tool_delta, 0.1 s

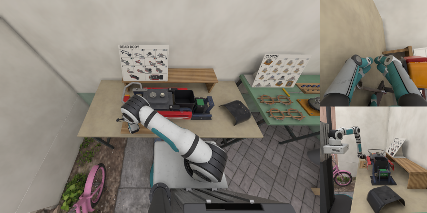R -312 862 516, -45 32 84, 79 -30 54, 82, tips 0 -16 146, 16 -5 147, 10 13 147, -67 92 132, -16 -4 146. Base. Head 0 57. Camera 906, 0 84 54, 100 0 0

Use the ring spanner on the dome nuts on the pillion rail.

R502493502506500499500i500500500m500500500r499501500l498496502 B500500500
